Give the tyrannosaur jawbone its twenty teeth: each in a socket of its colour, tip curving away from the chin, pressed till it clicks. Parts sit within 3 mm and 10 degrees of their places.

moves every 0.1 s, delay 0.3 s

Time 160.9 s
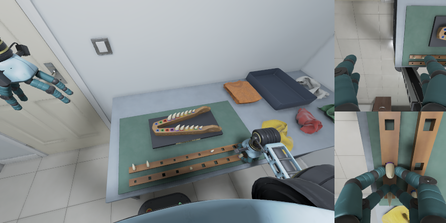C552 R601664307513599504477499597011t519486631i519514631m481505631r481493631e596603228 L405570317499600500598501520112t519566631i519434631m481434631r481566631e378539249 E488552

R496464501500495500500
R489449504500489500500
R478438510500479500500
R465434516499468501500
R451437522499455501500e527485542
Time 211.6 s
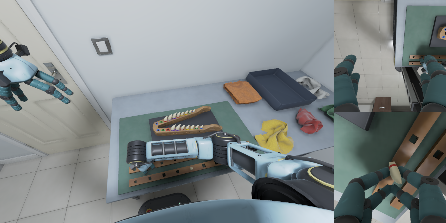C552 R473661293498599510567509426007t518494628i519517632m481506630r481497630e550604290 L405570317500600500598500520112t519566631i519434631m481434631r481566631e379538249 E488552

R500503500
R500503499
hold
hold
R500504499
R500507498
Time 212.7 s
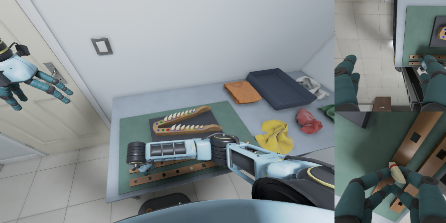C552 R472664293499600509567507426007t518495627i519518632m481506630r481497630e549604290 L405570317500600500598500520112t519566631i519434631m481434631r481566631e379538249 E488552

R501504500
hold
hold
R501500499
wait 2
Rt500510495i500481493m500484491r500516491
Rt500499500i500499500m500499500r500499500
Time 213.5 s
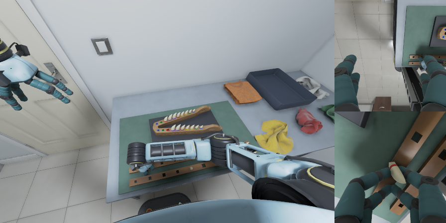C552 R472666293499600509567507426007t518495627i519518632m481506630r481497630e549604289 L405570317500600500598500520112t519566631i519434631m481434631r481566631e379538249 E488552

Rt500498500i500502500m500502500r500498500
Rt500496500i500504499m500504500r500496500
Rt500490501i500507499m500511500r500487500
Rt500487503i500506499r500487501
Rt500491503i500501500m500509501r500489501
Rt500495502i500495499m500505500
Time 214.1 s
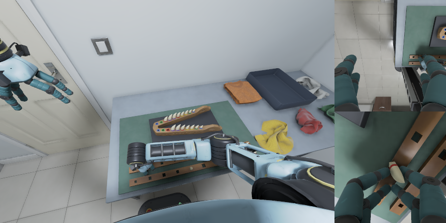C552 R472666293499600509567507426014t518492627i519522632m481510630r481493630e549604289 L405570317500600500598500520112t519566631i519434631m481434631r481566631e379538249 E488552

R501498499r500497500
R501494499
R501488499
R501481499
R501475499e499490512
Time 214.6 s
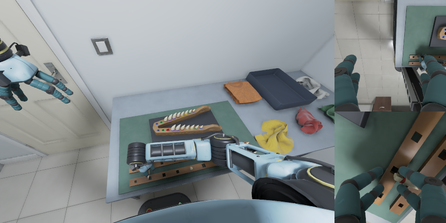C552 R472665293499600509567507426026t518480631i519522631m481520631r481480631e549604289 L405570317500600500598500520112t519566631i519434631m481434631r481566631e379538249 E488552

R501471499e498486516
R501475499t501499500
R502484499
hold
hold
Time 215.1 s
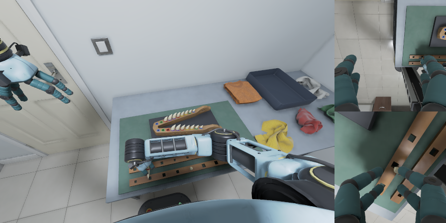C552 R472656293499600509567508426025t518480631i519521631m481520631r481480631e549601293 L405570317500600500598500520112t519566631i519434631m481434631r481566631e379538249 E488552

hold
R500500498500507499500i500499500m500499500r500502500e496497502
R499500497500515499500t500504499i500494498m500494498r500507498e493496503
R497500495499530499500t499500500i500499500m500499500r500501500e488494504
R497500493499543499500m500501501r500498501e486497501
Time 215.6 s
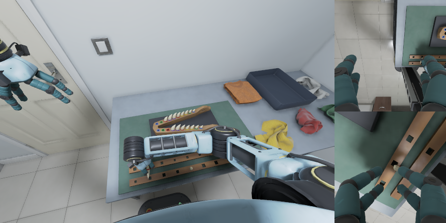C552 R472653293499600509567507426026t519479631i519521631m481520631r481480631e549600294 L405570317500600500598500520112t519566631i519434631m481434631r481566631e379538249 E488552

R497499491499555498500i500502501r500496501e485498499
R499499490499560498500e487498499
R501499491498563498500m500501500r500499500e491500497
R503500491498564499500e497501497
R505500490498564499500e503507493
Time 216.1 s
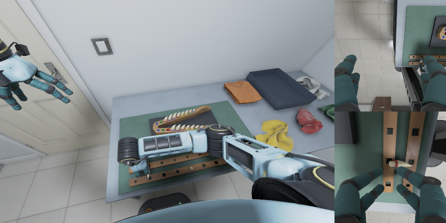C552 R471653290506600506517505402024t518480631i519519631m481520631r481480631e545598295 L405570317500600500598500520112t519566631i519434631m481434631r481566631e379538249 E488552

R507500489498564500500
R509500488497564500500
R510500487497562501500
R510501487498555501500e516522475
R508501488499545501500e511528459
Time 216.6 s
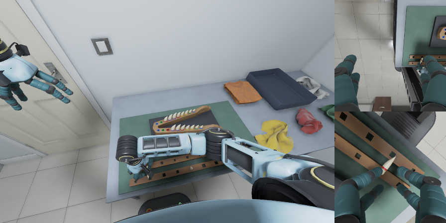C552 R473653286508600495429503430024t518479631i519520631m481520631r481480631e544600293 L405570317500600500598500520112t519566631i519434631m481434631r481566631e379538249 E488552

R506501491499530500500e505525458
R505501494500517500500e501517468
Re499508485
hold
R501500500500500500500
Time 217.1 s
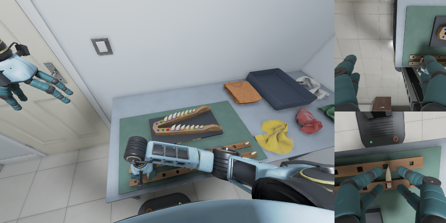C552 R475654281501599488400500492024t518479631i519520631m481520631r481480631e550611279 L405570317500600500598500520112t519566631i519434631m481434631r481566631e379538249 E488552

hold
hold
R502505499501497500500r500501500
R503512498502495500500t501505499i500491497m500491497r500510497
R504520498502493500500t501502500i500499500m500498500r500502500
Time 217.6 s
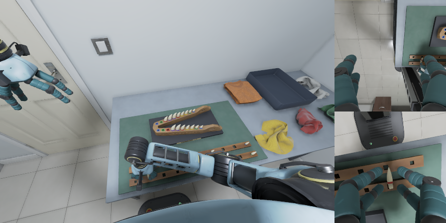C552 R476654281501599489400500496024t518479631i519520631m481520631r481480631e550613275 L405570317500600500598500520112t519566631i519434631m481434631r481566631e379538249 E488552

R504524498502494501500t500507498i500488496m500488496r500512496
R503522499502495501500t500499501i500502501m500502501r500498501
R502517499t500499501i500503501r500496501
R501513499i500506502
R501511499500500500500
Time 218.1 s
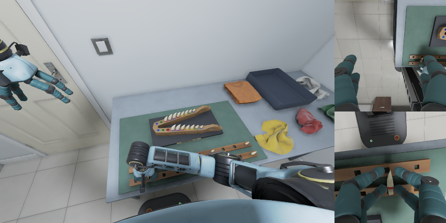C552 R476661281501600491401500488012t519484630i519513629m481513629r481487629e551613275 L405570317500600500598500520112t519566631i519434631m481434631r481566631e379538249 E488552

R501507499
hold
hold
hold
R502502499
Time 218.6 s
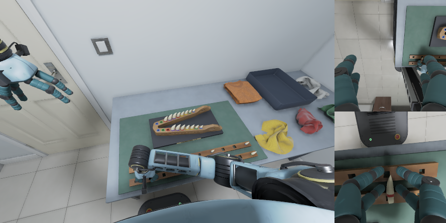C552 R477666281501600492401500487020t519482631i519518631m481518631r481482631e552613274 L405570317500600500598500520112t519566631i519434631m481434631r481566631e379538249 E488552

R502504500
R502504500
hold
hold
R501500499
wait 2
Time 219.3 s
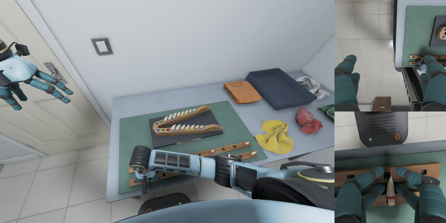C552 R477667281501600492401500487020t519482631i519518631m481518631r481482631e552614274 L405570317500600500598500520112t519566631i519434631m481434631r481566631e379538249 E488552

Rt500505500i500496500m500496500r500505500
hold
Rt500505500i500496500m500496500
Rt500505500i500495500m500496500r500505500
Rt500505500m500496500r500505500
Rt500505500i500496500m500501500r500499500
Rt500505500i500495500m500501500r500499500
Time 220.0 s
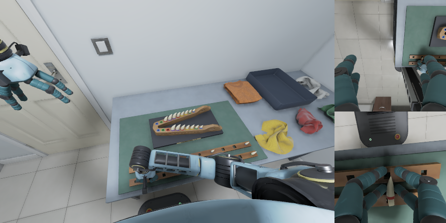C552 R477667281501600492401500487011t519487631i519514631m481514631r481486631e552614274 L405570317500600500598500520112t519566631i519434631m481434631r481566631e379538249 E488552

Rt500504500
Rt500503500i500495500
Rt500501499i500499499m500498499r500503499
R501499499t500505498i500493497m500492498r500508497
R501498499t500504498i500495498m500494498r500507498
R501497499i500495498
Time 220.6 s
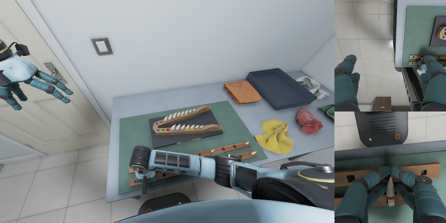C552 R477667281501600492401500487000t519494631i519508631m481514631r481486631e552614274 L405570317500600500598500520112t519566631i519434631m481434631r481566631e379538249 E488552

R501496500
R501494500
R501490500
R501483499
R501475499i500496498
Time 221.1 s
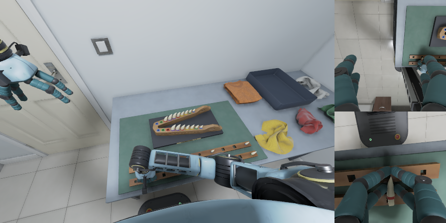C552 R477667281501600492401500487000t519495631i519508631m481513631r481488631e552614274 L405570317500600500598500520112t519566631i519434631m481434631r481566631e379538249 E488552

R501470499t500502499
R501469499
R501475500
hold
R501494499
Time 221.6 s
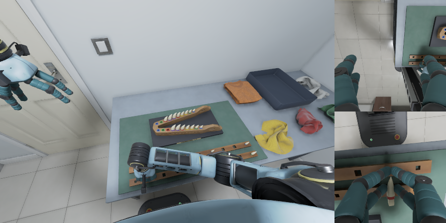C552 R477659281501600492401500487000t519495631i519508631m481513631r481488631e552613275 L405570317500600500598500520112t519566631i519434631m481434631r481566631e379538249 E488552

hold
hold
hold
R507492501497503500500
R514486504494508500500
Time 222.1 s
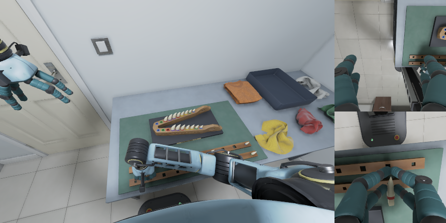C552 R477652281501600492401500487000t519495631i519508631m481513631r481488631e551612277 L405570317500600500598500520112t519566631i519434631m481434631r481566631e379538249 E488552

R529488508487515499500
R542495511481522500500e529508482
R557502515475530502500e539510469
R567506516471535504500i500497498e544510460
R573508515469537507500t500502499e547505458
R574508514469538511500e546500458
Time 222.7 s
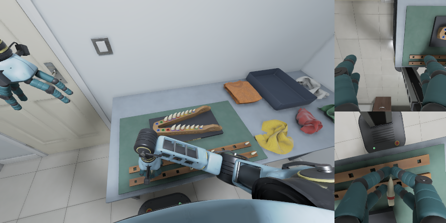C552 R483649282500598482400500498000t519495631i519508631m481513631r481488631e557614275 L405570317500600500598500520112t519566631i519434631m481434631r481566631e379538249 E488552

R573508512470538515500e552492462
R572508511472539518500e560481469
R571507510475539521500e561474471
R570506510478539524500e548475469
R568506510481540527500e534479469
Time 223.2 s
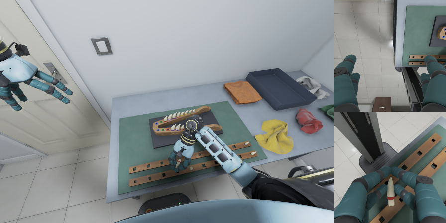C552 R510651288470580448413500549000t519495631i519508630m481513631r481488631e577615256 L405570317500600500598500520112t519566631i519434631m481434631r481566631e379538249 E488552

R566506509484540528500e519487472
R562506509488539529500e511491480
R557506508491537529500e505496488
R547507507495531525500e501499497
R536508505498524520500e496504503
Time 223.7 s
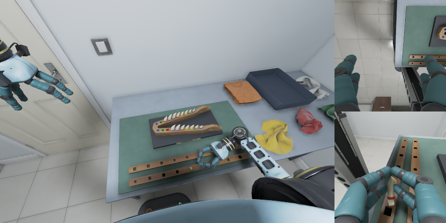C552 R542653294415536462460502592000t519495631i519508630m481513631r481488631e596606243 L404570317500600500598500520112t519566631i519434631m481434631r481566631e378539249 E488552

R522510503499516513500
R510511501
R503508500500503503500
hold
hold
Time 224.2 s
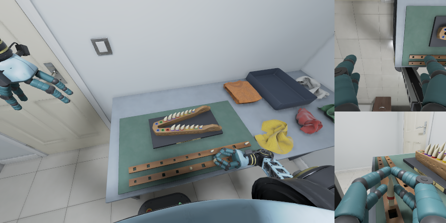C552 R561655298400501502502503600000t519495631i519508630m481513631r481488631e597606241 L404570317499600500598501520112t519566631i519434631m481434631r481566631e378538249 E488552

hold
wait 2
R499500499
R498500499
hold
hold
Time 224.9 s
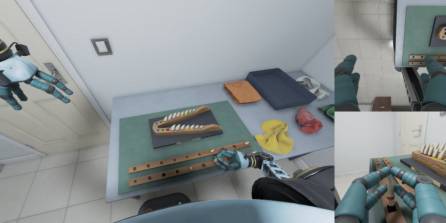C552 R562657299400498505505503600000t519495631i519508630m481513631r481488631e596607243 L404570317499600500598501520112t519566631i519434631m481434631r481566631e378538249 E488552

hold
R501500499
R502501499501500501500
R503501499501500502500
R503501499501500503500
R502500500
hold
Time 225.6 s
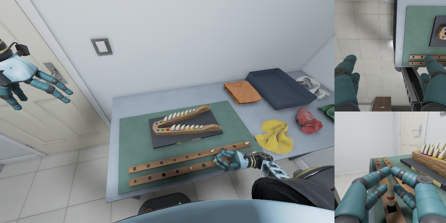C552 R562657298400498505505503600000t519495631i519508630m481513631r481488631e595607243 L404570317499600500598501520112t519566631i519434631m481434631r481566631e378538249 E488552

R502503499
R503507499
hold
hold
R500501499
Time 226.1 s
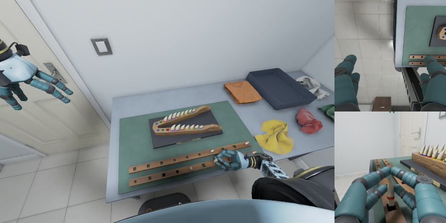C552 R563658298400495505505503600000t519495631i519508630m481513631r481488631e595608245 L405570317499600500598501520112t519566631i519434631m481434631r481566631e378538249 E488552

hold
hold
hold
R506502499
R510503499
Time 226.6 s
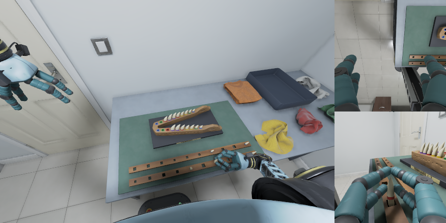C552 R564659298400495505505503600000t519495631i519508630m481513631r481488631e594608247 L405570317499600500598501520112t519566631i519434631m481434631r481566631e378538249 E488552

R509503499
R505501499
hold
hold
hold
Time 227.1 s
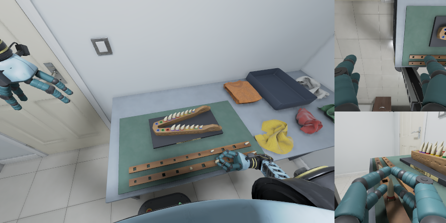C552 R566660298400495505505503600000t519495631i519508630m481513631r481488631e594608250 L404570317499600500598501520112t519566631i519434631m481434631r481566631e378538249 E488552

Rt500501499i500497499
Rt500497500i500501500m500498499r500502499
Rt500489501i500509501m500503500r500496500
Rt500484501i500513501m500507500r500492500
Rt500487500i500512501m500507500r500492500
Ri500507500
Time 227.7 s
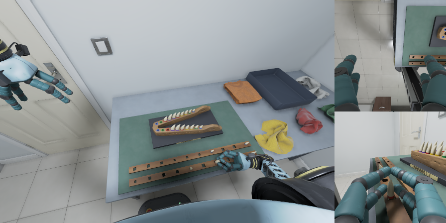C552 R566660298400495505505503600000t519494630i519508630m481513631r481488631e594608250 L404570317499600500598501520112t519566631i519434631m481434631r481566631e378538249 E488552

Rr500498500
hold
hold
R504500499t500501500i500499500
R508499499
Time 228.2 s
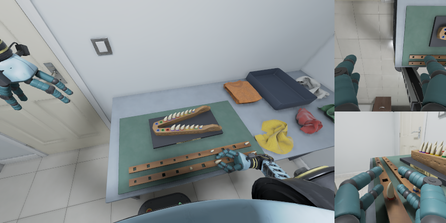C552 R566660298400495505505503600027t519478631i519521631m481520631r481479631e594608250 L404570317499600500598501520112t519566631i519434631m481434631r481566631e378538249 E488552

R510494499
R509488499
R506479499e515489483
R502474499e517487478
R500479499e512489483
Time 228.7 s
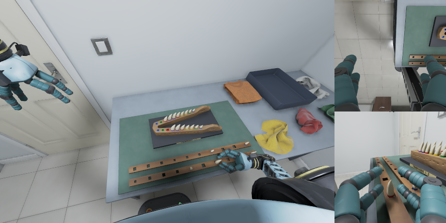C552 R568660298400495505505503600026t519479631i519521631m481521631r481479631e595607251 L405570317499600500598501520112t519566631i519434631m481434631r481566631e378538249 E488552

hold
R500496499
hold
hold
R500499499500497498500i500499500m500499500r500502500
